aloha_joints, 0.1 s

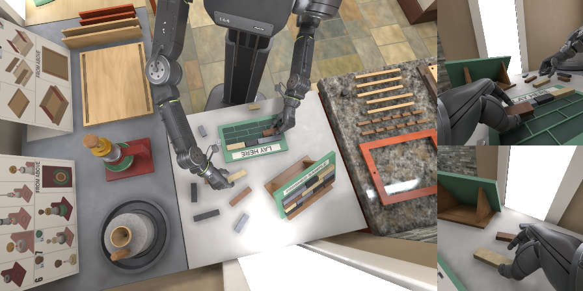R joints 60 4 -79 42 107 -41 -18, 577 97 40, -34 41 -85, 74 67 3, 18, tips 12 18 104, 13 61 105, 5 36 62, -8 34 55, -18 33 50. L joints -44 1 8 129 34 -20 10, 339 212 41, 53 -42 -74, -83 -45 -34, 9, tips 13 -24 104, 13 -54 105, 6 -37 53, -8 -35 48, -18 -34 44. Torso joints 844. Base. Camera 718 96 938, -27 -8 -96, -29 96 0
[-0.776, 0.020, 0.144, 2.252, 0.595, -0.345, 0.168, 0.11, 0.013, -0.024, 0.104, 0.013, -0.054, 0.105, 0.006, -0.037, 0.053, -0.008, -0.035, 0.048, -0.018, -0.034, 0.044, 1.045, 0.069, -1.371, 0.738, 1.872, -0.709, -0.319, 0.23, 0.012, 0.018, 0.104, 0.013, 0.061, 0.105, 0.005, 0.036, 0.062, -0.008, 0.034, 0.055, -0.018, 0.033, 0.050, 0.844, 0.000, 0.000, 0.000]

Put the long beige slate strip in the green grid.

[-0.772, 0.042, 0.130, 2.218, 0.611, -0.308, 0.162, 0.00, 0.014, -0.035, 0.101, 0.015, -0.043, 0.102, 0.006, -0.037, 0.053, -0.008, -0.035, 0.047, -0.018, -0.034, 0.044, 1.017, 0.039, -1.362, 0.696, 1.871, -0.694, -0.354, 0.23, 0.012, 0.018, 0.104, 0.013, 0.060, 0.105, 0.005, 0.036, 0.062, -0.008, 0.034, 0.055, -0.017, 0.033, 0.050, 0.844, 0.000, 0.000, 0.000]
